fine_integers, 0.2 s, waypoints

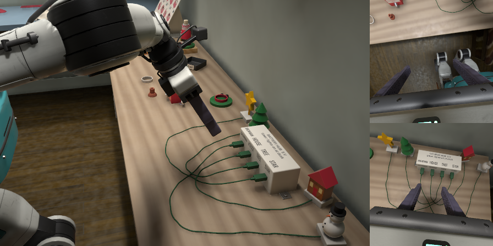R 575 -34 147, 50 -1 -87, -2 -100 0, 60. L 282 231 299, 0 0 -100, 0 -100 0, 128. Base. Camera 338 -700 568, 22 83 -51, 97 -26 0
57513,-3356,14691,30324,-228,8044,6044,28195,23051,29885,31403,36,9,12800,0,0,0

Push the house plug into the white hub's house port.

done
